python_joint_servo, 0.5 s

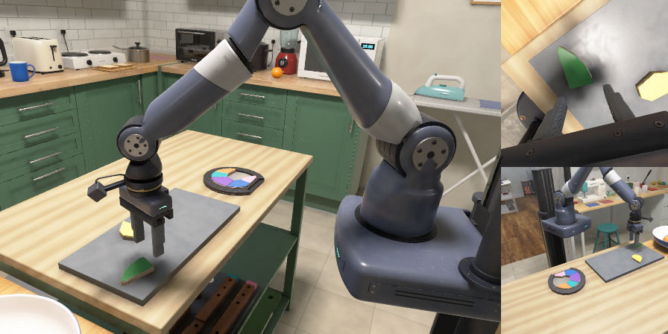R joints -14 54 77 0 49 -44, 556 125 869, 0 0 -100, 85 -53 0, 56. Torso joints 540. Base. Camera 280 688 1306, 12 -91 -40, -99 -16 6
arm.servo_j([-0.246, 0.936, 1.345, -0.002, 0.861, -0.769])
arm.gripper.move(0.056)
torso.move(0.540)
base.move(0.000, 0.000, 0.000)

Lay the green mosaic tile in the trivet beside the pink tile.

arm.servo_j([-0.286, 0.969, 1.299, 0.005, 0.869, -0.717])
